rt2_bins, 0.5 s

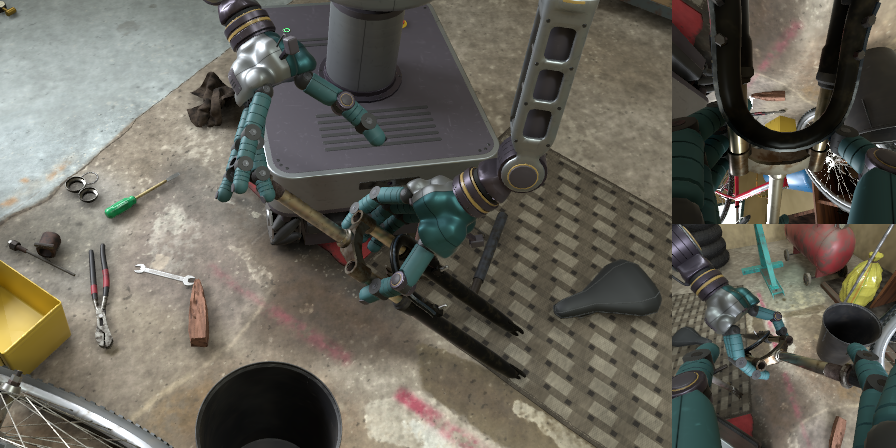R 494 -206 505, 76 37 -53, 42 -91 -2, 202, tips 0 -119 232, 37 164 206, 0 116 235, -37 171 199. L 573 -116 304, -10 -65 -75, 99 -16 1, 111, tips 0 75 232, 37 -61 234, 0 -64 234, -37 -74 234. Camera 1372 -420 1402, -62 18 -76, 20 98 7

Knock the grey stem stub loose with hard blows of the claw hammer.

0 125 122 133 125 129 129 0 128 128 128 128 128 128 128 129 127 128 130 126 128 128 128 128 128 128 133 128 128 128 128 128 128 128 128 128 128 128 128
